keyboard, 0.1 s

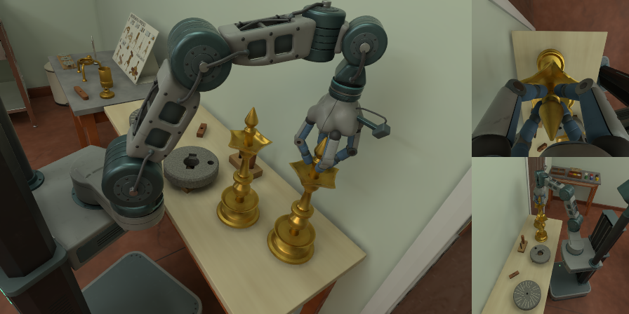R 227 385 518, -1 100 1, -98 -1 18, 24, tips 0 -20 157, 22 0 157, 0 23 157, -21 0 157. Base. Camera 698, 6 61 79, 100 -10 0

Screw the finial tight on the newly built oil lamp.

> e5 x15
